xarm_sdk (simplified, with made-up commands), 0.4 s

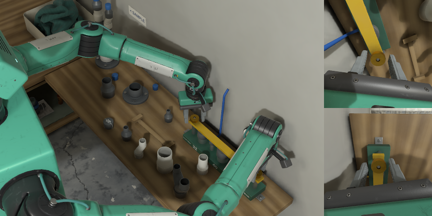R 754 -131 864, 0 1 -100, -93 -37 -1, 48. L 696 165 864, 0 -1 -100, -94 34 0, 48. Base. Camera 49 -854 2190, 31 61 -73, 89 -46 -1
right.set_servo_cartesian([754.4, -131.3, 863.9, -179.6, 0.2, -68.4])
right.set_gripper_position(367)
left.set_servo_cartesian([695.7, 165.4, 863.7, -179.8, -0.5, -110.1])
left.set_gripper_position(371)
base.move(0.0, 0.0, 0.0)

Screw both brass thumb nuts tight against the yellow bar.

right.set_servo_cartesian([754.6, -131.9, 864.5, -179.3, 0.4, -39.4])
right.set_gripper_position(58)
left.set_servo_cartesian([695.3, 165.3, 864.3, -180.0, -0.5, -81.0])
left.set_gripper_position(62)
base.move(0.0, -0.1, 0.0)
